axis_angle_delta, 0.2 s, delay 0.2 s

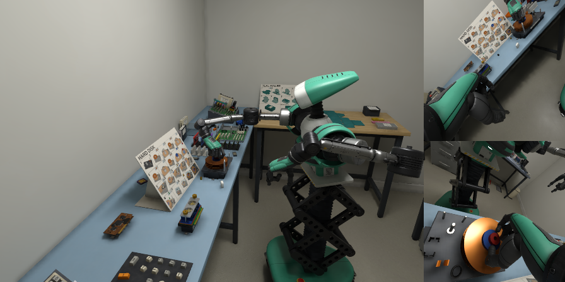R 556 -118 91, -1 1 -100, -76 65 1, 21, tips 17 22 107, 17 72 107, 6 43 74, -10 40 66, -21 39 60. L 332 400 220, -1 0 -100, -86 50 1, 38, tips 15 -10 125, 15 -83 126, 6 -43 74, -10 -40 66, -22 -39 59. Base. Camera 591 1297 762, -1 -93 -37, -100 2 -2

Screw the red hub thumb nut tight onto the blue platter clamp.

right position: 0.0 -0.2 0.0; rotation: -0.56 0.06 0.82 1.2; gripper: 2.1; thumb: 0.0 0.0 0.0; index: -0.1 0.0 0.0; middle: 0.0 0.0 0.0; ring: 0.0 0.0 -0.1; little: 0.0 0.0 -0.1
left position: 0.0 -0.1 0.1; gripper: 3.9; thumb: 0.0 0.0 0.0; index: 0.0 0.0 0.0; middle: 0.0 0.0 0.0; ring: 0.0 0.0 0.0; little: 0.0 0.0 0.0
base: 0.0 0.0 0.0
